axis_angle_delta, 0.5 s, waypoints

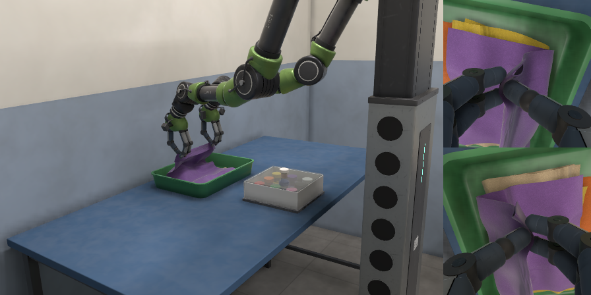R 635 -99 130, -2 0 -100, -100 4 2, 0, tips 0 4 141, 12 16 145, -12 16 145. L 633 96 131, -2 0 -100, 100 8 -2, 0, tips 0 -4 142, 12 -18 145, -12 -18 146. Base. Camera -417 1225 555, 58 -77 -26, -80 -59 -3

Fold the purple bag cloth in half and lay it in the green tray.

right position: -1.9 -0.1 -2.0; rotation: -0.03 1.00 0.05 9.5; thumb: 0.0 1.5 -0.9; index: 0.0 -1.3 -0.6; middle: 0.0 -1.4 -0.5
left position: -2.2 -0.1 -2.1; rotation: 0.01 1.00 0.03 9.6; thumb: 0.0 -1.5 -1.0; index: 0.0 1.4 -0.5; middle: 0.0 1.6 -0.6
base: 0.0 0.0 0.0
